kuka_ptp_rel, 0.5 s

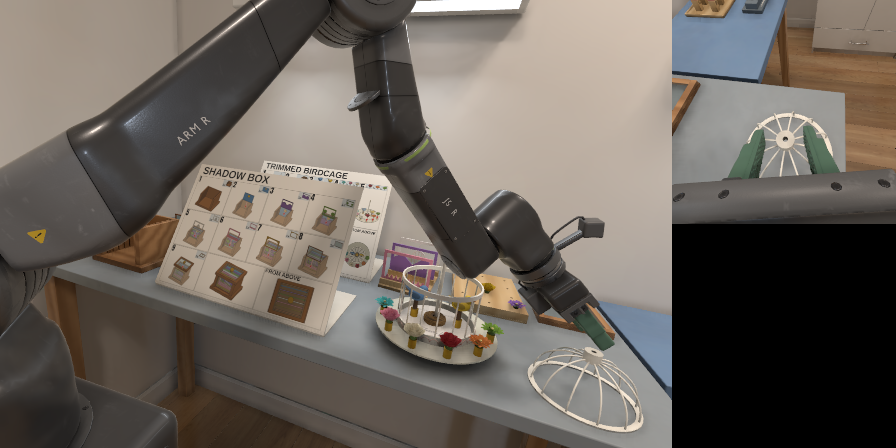R joints 51 57 78 -86 21 -74, 462 -628 911, 13 -72 -68, -99 -17 0, 42. Torso joints 449. Base. Camera -93 -362 1162, 93 26 -25, 29 -95 9

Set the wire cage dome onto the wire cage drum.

PTP_REL {A1 0.87, A2 3.19, A3 -1.83, A4 -4.20, A5 -0.64, A6 3.82}
